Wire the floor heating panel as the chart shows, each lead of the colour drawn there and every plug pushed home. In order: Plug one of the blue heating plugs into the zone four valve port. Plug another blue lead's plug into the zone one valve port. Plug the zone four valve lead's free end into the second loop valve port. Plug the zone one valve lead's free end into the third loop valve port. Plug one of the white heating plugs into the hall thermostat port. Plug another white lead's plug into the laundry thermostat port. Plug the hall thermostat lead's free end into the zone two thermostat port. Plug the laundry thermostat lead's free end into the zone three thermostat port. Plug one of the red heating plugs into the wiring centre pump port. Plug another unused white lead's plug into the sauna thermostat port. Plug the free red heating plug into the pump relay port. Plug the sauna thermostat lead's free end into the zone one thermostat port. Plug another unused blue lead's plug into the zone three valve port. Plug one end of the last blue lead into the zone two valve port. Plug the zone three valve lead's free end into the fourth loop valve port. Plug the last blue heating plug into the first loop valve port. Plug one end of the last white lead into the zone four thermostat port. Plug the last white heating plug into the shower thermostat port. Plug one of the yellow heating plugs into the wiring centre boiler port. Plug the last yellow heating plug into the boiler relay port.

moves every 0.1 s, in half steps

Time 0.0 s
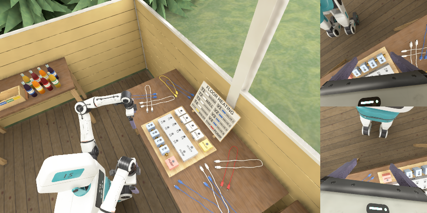C553 R442776324500600500492500600128e414723255 L428783433500600500491500600128e355731427

hold
R500496500 L500496500
R500486500e500486500 L500486500e500486500
R500472500e500470500 L500472500e500470500
R500460500e500460500 L500460500e500460500
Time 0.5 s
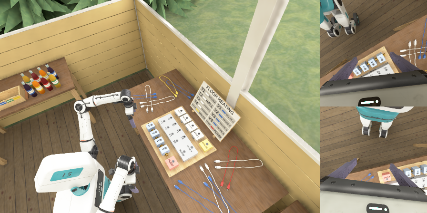C553 R442771324500600500491500600128e414720255 L428779433500600500491500600128e355727427

R500452500e499458502 L500452500e501458498
R500452500e499460502 L500452500e501458498
R500458500e500462500 L500458500e500460500
R500462500e502460499 L500462500e500460500
R500460500e500460500 L500460500e500460500
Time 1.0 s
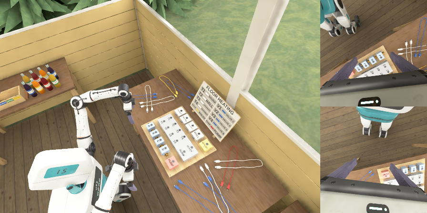C553 R442759323500600500491500600128e414709256 L428766433500600500491500600128e355716427

R500458500e500460500 L500458500e500460500
R500460500e500460500 L500460500e500460500
R500462500e500460500 L500462500e500460500
R500462500e500460500 L500462500e500460500
R500462500e500460500 L500462500e501460502
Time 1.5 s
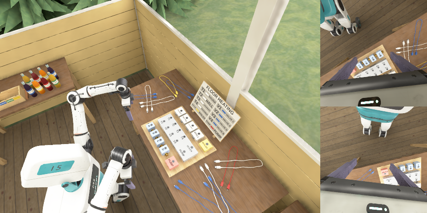C553 R442747323500600500491500600128e414697256 L428755433500600500491500600128e355704427

R500464500e502460499 L500464500e499462502
R500470500e501460498 L500470500e499462502
R500482500e501472498 L500482500e499474502
hold
hold
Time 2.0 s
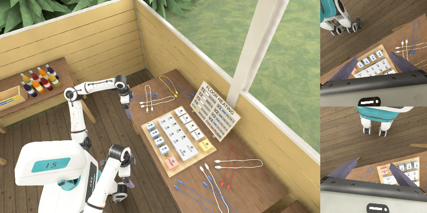C553 R442742323500600500492500600128e414689255 L428750433500600500491500600128e355697428

hold
hold
hold
B500500502
B501500510
B503500522
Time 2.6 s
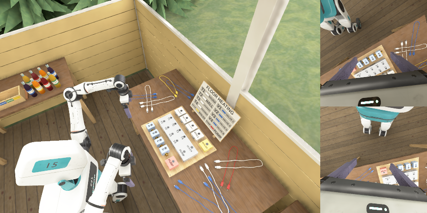C553 R442742325500600500489500599128e415690256 L426750434500600500489500599128e354697428

B505500535
R501500502 L499500502 B506500546
B507500556
R499498502 B508501564
L498500501 B509501570
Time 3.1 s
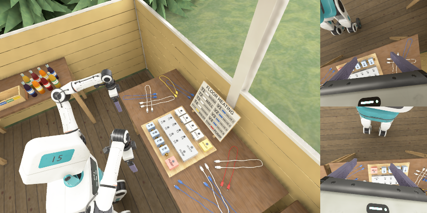C553 R441742345500600500469500595128e428690270 L403750448500600500469500595128e335697427

B510501573
B510500574
R500500500 L500498500 B509500573
B509501569
B508501563
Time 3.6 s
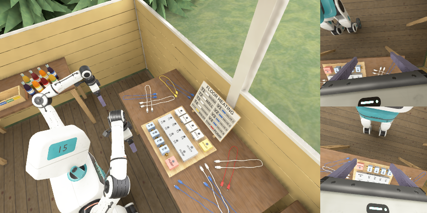C553 R433742370500600500444500583128e441690295 L368750459500600500444500583128e308697419

B507500555
B506500546
L501498498 B505500534
R502500499 L502500499 B503500522
R501500498 B502500510
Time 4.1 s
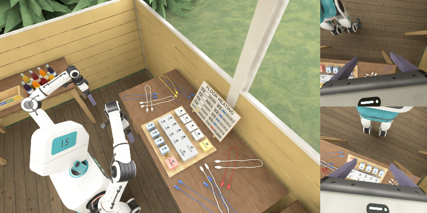C553 R427742382500600500433500574128e446690310 L350750460500600500433500574128e295697412

L504500499 B507500505
B518500509
B533501518
B545501525
L499502504 B554501530
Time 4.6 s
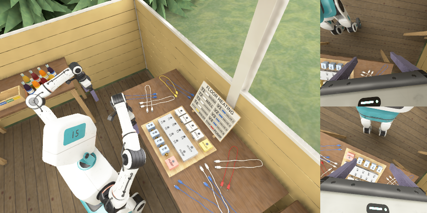C553 R435742396500600500429500570128e455689323 L353750470500600500429500570128e300697417

B558502532
B558502532
B554502530
B547501527
B536501521
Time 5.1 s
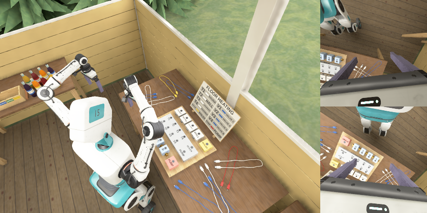C553 R446742426500600500421500562128e475690356 L357750490500600500421500561128e309697431

L499498498 B523500513
L499498498 B509500504
R499498496 B505500492
L499498496 B512500477
B523499462
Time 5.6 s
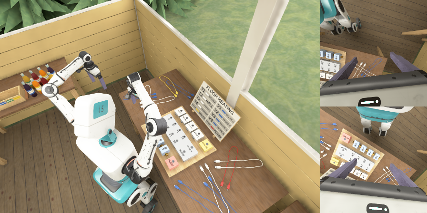C553 R452741429500600500423500564128e481689362 L365749496501600500423500564128e315697438

L508504506 B532499449
R506502500 L507502502 B538498439
B542497433
B543497431
B542498433
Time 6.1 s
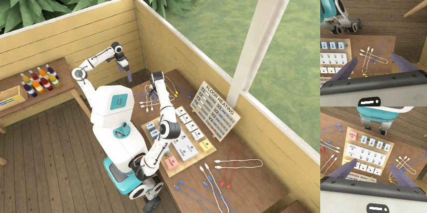C553 R486742428500600500441500581128e495689356 L417750515500600500441500581128e352697469

L500500500 B537498440
B531498449
B523499461
B515500476
R496500501 L494500502
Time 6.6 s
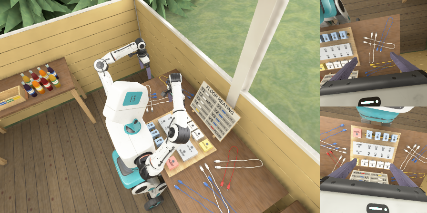C553 R505742424500600500454500589128e505690350 L451750520499600500454500589128e384697487

R495498503
R496498501
hold
L502500499
hold
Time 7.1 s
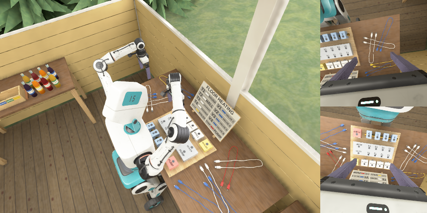C553 R505742424500600500454500589128e505690351 L450750520500600500453500589128e384697487

hold
R508504490503504497460 L506510498498504494460
R520508474509510496460 L515526496497508488460
R539512453517520494460 L527546491497514480460
R555516434524528490500e517498380 L538564488496522470500
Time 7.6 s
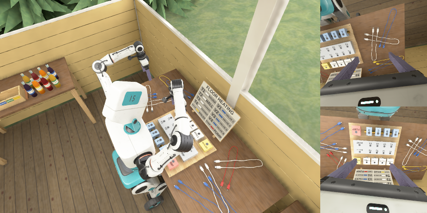C553 R511744417505599509464493593120e508689340 L454757518512599497462507592105e380702490

R568522418530536488500e511508352 L547582484496528460460
R574524409532538490460 L553594482499530455460e441618544
R570524412533536493460e520558352 L555590482501528456460e451616533
R564524419532532496461e520574369 L553580482502526460460e462580512
R564524421530530496500e514592379 L551578483504524460463e467540494
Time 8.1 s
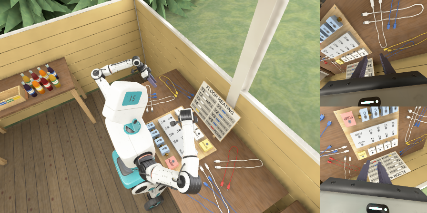C553 R530751394519591536494464593030e512700299 L469781514548587489493516598048e366729499

R567524417532532498500e502608380 L549586483505524457500e472524489
R571526414533534500500e490620389 L551590483507522455500
R571528414526532506500e486618413 L552592485511520454500
R573532413515532511500 L552590485513520455500
R574540411500534516500 L547582490517520463500
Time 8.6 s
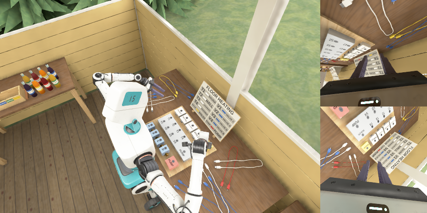C553 R550759370529582549524444579030e510731272 L484805508577561482520504598038e363739499

R576546410487536522500 L540566494524520473500
R575550408475538525500 L527534499530522494500
R575552408469540524500e518476522 L515502502535524514500
R575552408466542521500e522466529 L504476509539528531500
R575550408466542519500e526466537 L498458517540530543500
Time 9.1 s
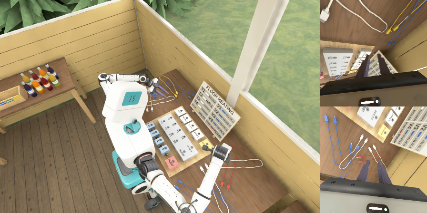C553 R570773345522596518562472573030e513731274 L489808509567572483545478587030e370747505

R572550411465540515500 L494450524537528548500
R569548416466540511500 L493450522535528549500e607558538
R565542423469536508500 L493448520532532552500e635540535
R560538429470532506500e537496546 L494446518528538553500
R546530447476526504500 L495450514523538550500
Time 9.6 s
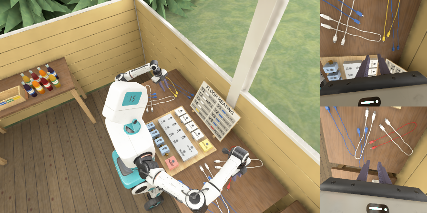C553 R588785324513598484586497552030e521727285 L488793515523597495578485561030e400759514

R529518468484516502500 L495458512517532543500e616470501
R514506484491508498500 L496470507510524532500e576460497
L495480505506516521500e543466497
L497490503503508512500e520482499
hold
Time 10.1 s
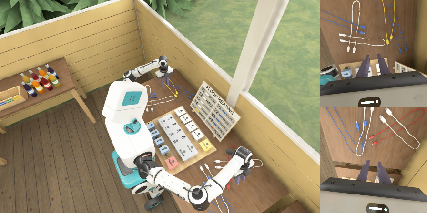C553 R591787321512597478588500547030e524726289 L487787516500600500588500547030e419751513

hold
hold
hold
R487506499503498505497
R471514499507494511500
R448526497515490519500
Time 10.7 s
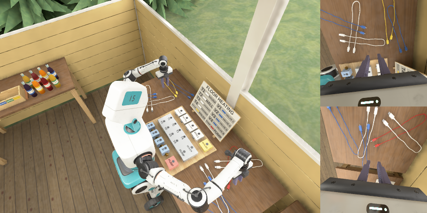C553 R586789321507598482587503550027e523727287 L487787516500600500588500547030e419751513

R426536494521488526500
R407548491527486532500
R393554493530482538500
R386556492534480537500
R389554494536482536500
